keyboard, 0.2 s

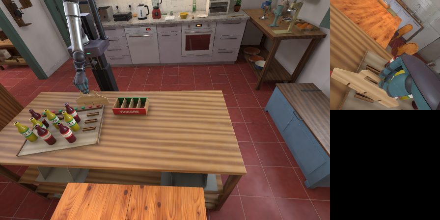R -593 629 877, 2 99 -11, 2 -11 -99, 0, tips 15 41 124, 24 54 125, 6 54 125, -10 43 56, -22 42 51. Base. Camera 860, -5 69 72, 100 7 0

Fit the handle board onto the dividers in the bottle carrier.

> d46 r2 w6 e1
